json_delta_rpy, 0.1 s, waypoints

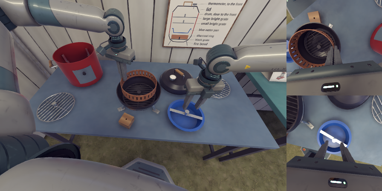R 472 -117 121, 0 0 -100, 34 -94 0, 50. L 521 244 169, 0 1 -100, 17 98 1, 3. Camera 128 22 580, 59 17 -79, 28 -96 0

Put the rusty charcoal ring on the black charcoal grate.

{"right": {"position": {"x": -0.2, "y": 0.3, "z": 0.0}, "rotation": {"roll": 0.0, "pitch": 0.0, "yaw": 0.1}}, "left": {"position": {"x": -0.2, "y": 0.0, "z": -20.1}, "rotation": {"roll": -0.1, "pitch": 0.1, "yaw": 0.4}, "grip": 0.00}}
